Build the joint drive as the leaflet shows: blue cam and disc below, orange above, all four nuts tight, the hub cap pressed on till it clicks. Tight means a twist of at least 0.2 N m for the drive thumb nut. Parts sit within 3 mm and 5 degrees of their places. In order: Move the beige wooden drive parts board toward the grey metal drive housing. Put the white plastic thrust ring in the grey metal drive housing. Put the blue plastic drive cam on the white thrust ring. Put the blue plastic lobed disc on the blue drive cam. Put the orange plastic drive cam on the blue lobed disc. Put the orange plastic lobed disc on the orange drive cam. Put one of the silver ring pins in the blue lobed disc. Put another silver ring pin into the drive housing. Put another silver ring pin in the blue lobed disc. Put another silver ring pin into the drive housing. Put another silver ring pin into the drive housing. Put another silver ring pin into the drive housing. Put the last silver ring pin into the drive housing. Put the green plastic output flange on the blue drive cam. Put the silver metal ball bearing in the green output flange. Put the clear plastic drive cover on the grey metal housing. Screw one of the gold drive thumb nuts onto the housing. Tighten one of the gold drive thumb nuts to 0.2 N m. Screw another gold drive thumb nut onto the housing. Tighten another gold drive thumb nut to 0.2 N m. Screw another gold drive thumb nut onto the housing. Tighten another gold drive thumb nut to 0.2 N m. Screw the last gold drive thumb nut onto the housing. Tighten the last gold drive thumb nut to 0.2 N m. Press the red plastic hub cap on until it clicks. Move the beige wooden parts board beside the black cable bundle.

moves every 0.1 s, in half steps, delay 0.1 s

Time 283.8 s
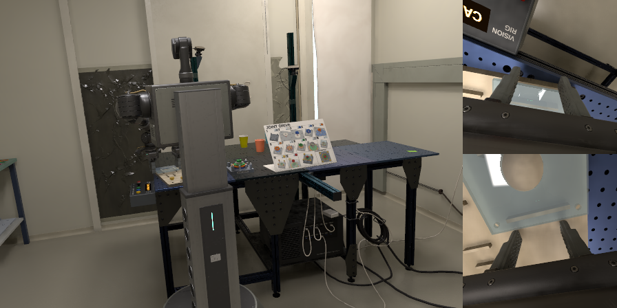C512 R407641822500600500461500592060e446550776 L369641805500600500460500592060e359542751

R490500497 L512500506
R490500497e495496496 L510498503
R492500496e503490505 L510498503
R491500494e502492503 L512500504
R491500494500500503500e500498500
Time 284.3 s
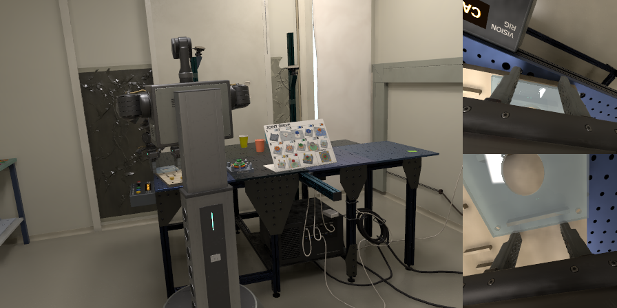C512 R406641822502600500460500592060e444550775 L370641806499600500460500592060e361543751

R491498494 L512498504
R491492494 L512490504
R491482494 L512480504
R491464494 L511464502
R490450493 L511450502
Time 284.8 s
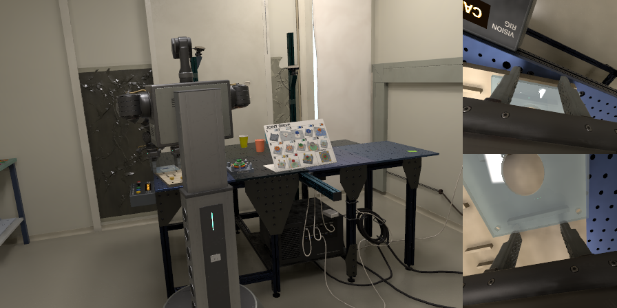C512 R406639822502600501460500592060e445548776 L370639806499600500460500592060e361542752

R492440489500506503500 L511440505500506497500
R494438482500512503500 L510436503500512497500
R496450473498518504500 L510450503500518497500
R498468467498522504500 L511470502500524497500
R497480465497526502500 L512484504502526496500
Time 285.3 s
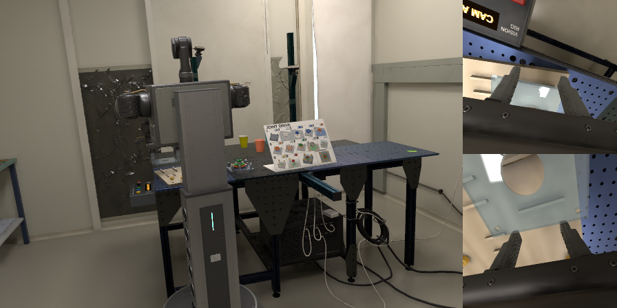C512 R406626819502600501467499595060e452536784 L369626806498600499467500594060e357532751

R497488465497526502500 L511490505502526496500
R495490465498526504500 L512494504500526497500
R495492465500526503500e521494512 L513496501500528497500
R495494465500526503500e513486508 L514498502499528496500
R493496466501526504500e511484509 L516500501499526496500
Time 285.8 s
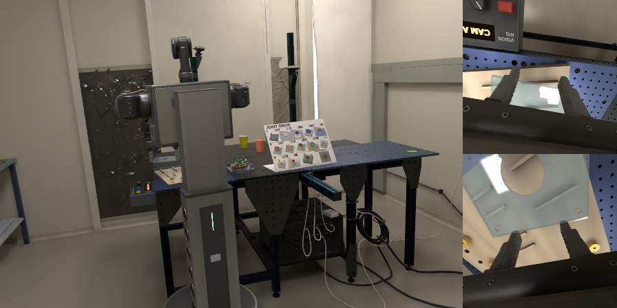C512 R408624811502600501490500600061e459533789 L369623807498600500490500599060e357529751

R492496469501526504500e510484507 L516498501499526496500
R491498467500526503500 L517500500499528496500
R490494468500526503500 L517500500500528497500
R490494468501526504500e506498505 L517500500500528497500
R490496468501526504500e504490502 L519500499499528496500
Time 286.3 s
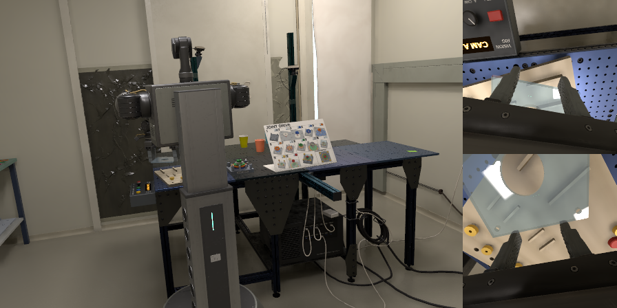C512 R409624802503600500513499599061e461531790 L370623807498600500513500599060e359527752

R489496471501526504500e503492500 L520500498499526496500
R489496471501526504500e504500502 L520500498499526496500
R488496472501526504500e498494501 L520502498498528497500
R487496475501524504500e496488498 L520500498498526497500e507504503
R487494478502522503500 L522500497498524497500e502508503
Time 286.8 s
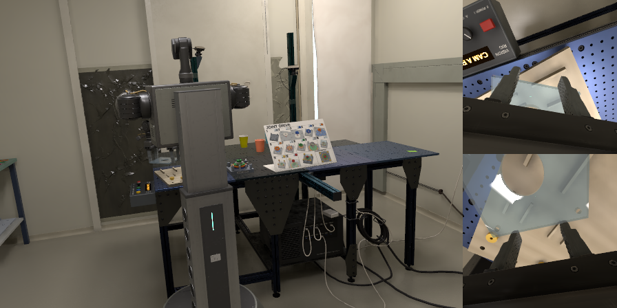C512 R408624794502600500536500593061e462530790 L372623808498600501536500593060e360526752

R489494481502520503500 L520502493499520496500e497504500
R488494486502516503500 L518500494498516497500
R487494492501512504500 L515500494498512497500
R489498495501508504500 L517504493498508497500
L514502495
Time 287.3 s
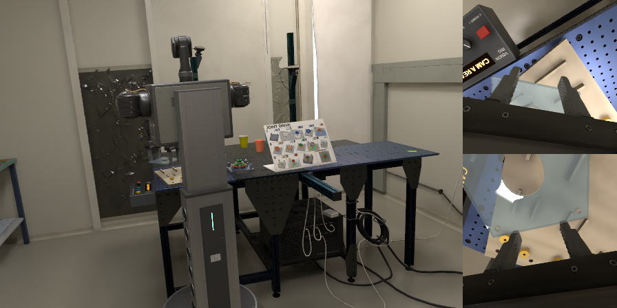C512 R407624789502600499550499586060e461530790 L373623808498600501550500587060e361526752

R491496504
L513502494498502497500
hold
hold
B500500497
B500500490
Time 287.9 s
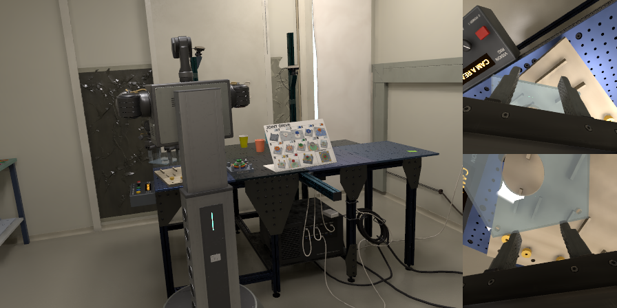C512 R407624788502600499552500586060e461530790 L374623808498600501551500586060e361526752

B500500479
B500500467
R496494508 B500500456
L517500496498502497500 B500500447
B500500440
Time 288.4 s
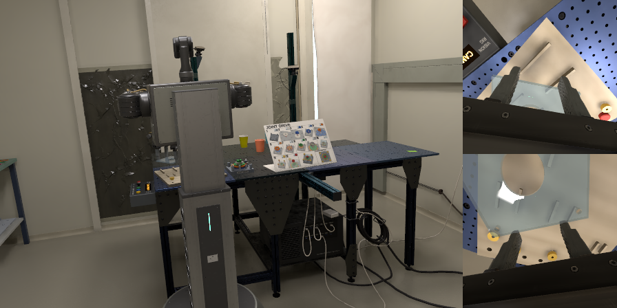C512 R419624792502600499559499580060e473530789 L387623815498600501559500581060e370526761

B500500433
R493496505 B499500428
R495496506 L513502491 B499500425
B499500422
B500500422
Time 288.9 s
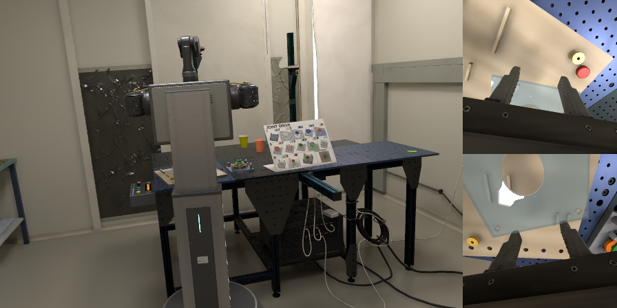C512 R452624797502600499578500562060e503530780 L427623827499600501578500563060e397526779

B500500424
B499500428
B499500431
B499500437
L504500488 B499500445
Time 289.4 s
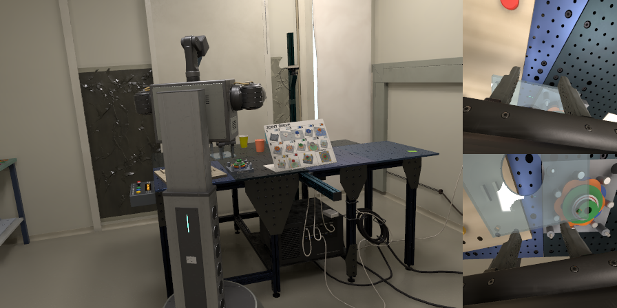C512 R488624792501600498592500538060e533530761 L473623827499600502592500538060e430526790

B500500454
R493494510 B500500465
L500502490 B499500475
B499500486
R493494510 L499500488
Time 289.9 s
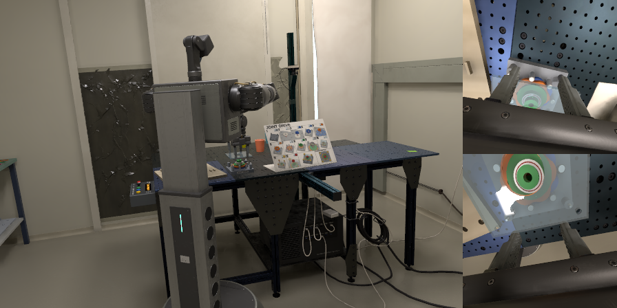C512 R508624784501600498597500523060e547530747 L499623822499600502597500523060e450526792

hold
L500502490
hold
hold
hold
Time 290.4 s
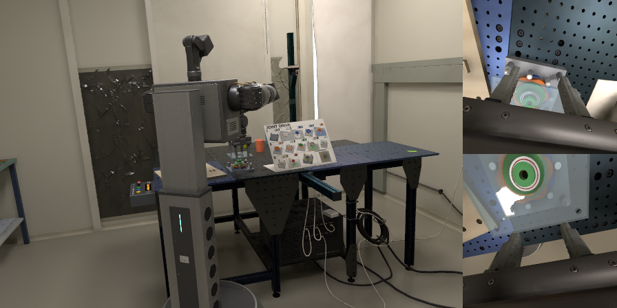C512 R508624784501600498598500522060e547530746 L499623822499600502598500522060e451526792

R497498510506500501500 L502506486493502497500
R494502509507500503500 L500510486
R491510509 L498518484493500497500
R494518509 L500524483
R495522511 L504528485
